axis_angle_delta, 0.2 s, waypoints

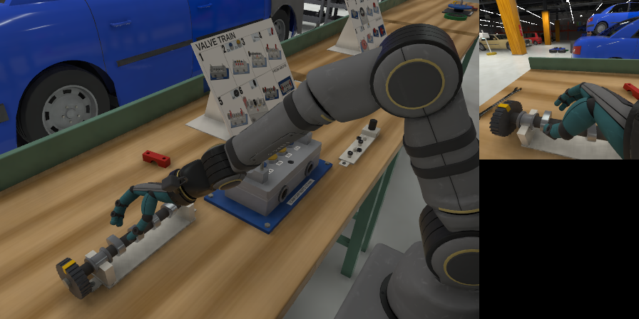R 542 224 929, 12 71 -70, 99 -16 0, 38, tips 13 14 104, 18 65 105, 4 65 105. Base. Camera 114 477 1388, 48 -68 -56, -80 -59 3

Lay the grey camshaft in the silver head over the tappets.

position: 0.2 0.1 -2.0; rotation: -0.10 -0.01 -1.00 0.5; thumb: 0.0 0.0 0.0; index: 0.0 0.0 0.0; middle: 0.0 -0.1 0.0
